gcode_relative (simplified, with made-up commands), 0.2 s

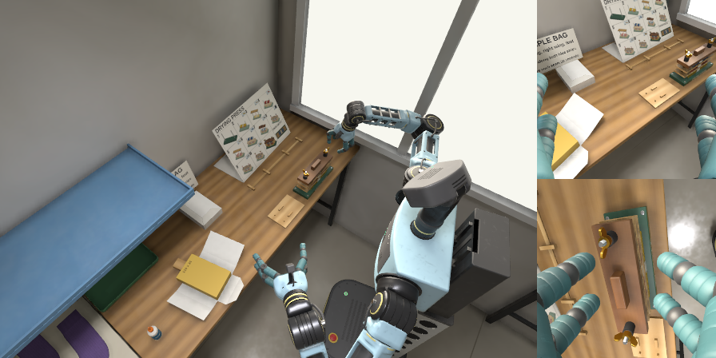R 397 -425 224, 22 -13 -97, -89 39 -25, 45, tips 19 -30 131, 19 30 131, -19 30 131, -19 -30 131. L 394 237 403, 58 -75 -33, -79 -61 -1, 112, tips 19 66 131, 19 -66 131, -19 -66 131, -19 66 131. Base. Camera 260 596 1231, 26 -56 -78, -92 -40 -1

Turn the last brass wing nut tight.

T1 G91 G1 X-10.4 Y6.4 Z15.7 A-2.1 B-2.0 C2.9 S44.5
